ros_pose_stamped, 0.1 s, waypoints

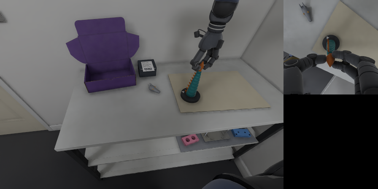R 602 -419 213, -2 1 -100, 36 -93 -1, 12, tips 0 -22 158, 15 12 160, -15 13 160. Base. Camera 132 -23 595, 67 -14 -73, -21 -98 0
pose: {position: {x: 0.6017, y: -0.4187, z: 0.2127}, orientation: {x: -0.983, y: -0.183, z: 0.008, w: 0.005}}
gripper: {position: 0.0117}
thumb: {thumb_x: 0.0000, thumb_y: -0.0217, thumb_z: 0.1585}
index: {index_x: 0.0152, index_y: 0.0120, index_z: 0.1596}
middle: {middle_x: -0.0152, middle_y: 0.0130, middle_z: 0.1598}
base: {forward: 0.0000, left: 0.0000, turn_left: 0.000}

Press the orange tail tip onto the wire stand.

pose: {position: {x: 0.6018, y: -0.4187, z: 0.2140}, orientation: {x: -0.983, y: -0.183, z: 0.001, w: 0.001}}
gripper: {position: 0.0116}
thumb: {thumb_x: 0.0000, thumb_y: -0.0227, thumb_z: 0.1589}
index: {index_x: 0.0152, index_y: 0.0130, index_z: 0.1601}
middle: {middle_x: -0.0152, middle_y: 0.0141, middle_z: 0.1603}
base: {forward: -0.0001, left: 0.0000, turn_left: -0.001}
